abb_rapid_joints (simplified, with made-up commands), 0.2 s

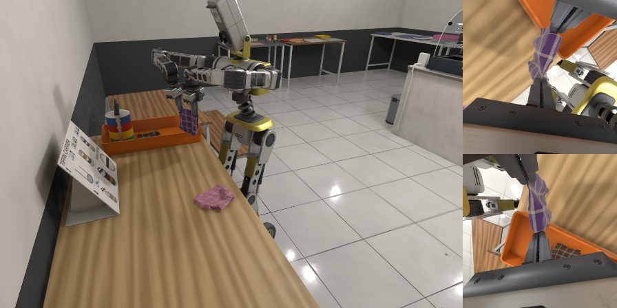R joints 103 48 -97 122 107 -88 -30, 331 -150 233, -15 4 -99, 96 23 -14, 2. L joints 101 13 -95 109 106 -76 18, 312 -47 233, -11 -15 -98, -96 -24 15, 3. Torso joints 451. Base. Camera 1156 1122 760, -60 -64 -48, -73 69 0
T_ROB_R: MoveAbsJ [102.6,47.6,-97.2,121.5,107.3,-87.7,-30.2], v10, fine, tool0;
T_ROB_R: g_MoveTo 2.2;
T_ROB_L: MoveAbsJ [101.5,13.2,-94.5,108.6,106.0,-75.8,17.8], v10, fine, tool0;
T_ROB_L: g_MoveTo 2.8;
Set_torso [450.5];
Set_base [0.0,0.0,0.0];

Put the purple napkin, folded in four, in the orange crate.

T_ROB_R: MoveAbsJ [102.6,47.7,-97.2,121.7,107.3,-87.7,-30.2], v100, fine, tool0;
T_ROB_R: g_MoveTo 3.7;
T_ROB_L: MoveAbsJ [101.5,13.0,-94.5,108.6,106.0,-75.8,17.7], v100, fine, tool0;
T_ROB_L: g_MoveTo 3.2;
Set_base [0.0,0.0,-2.9];
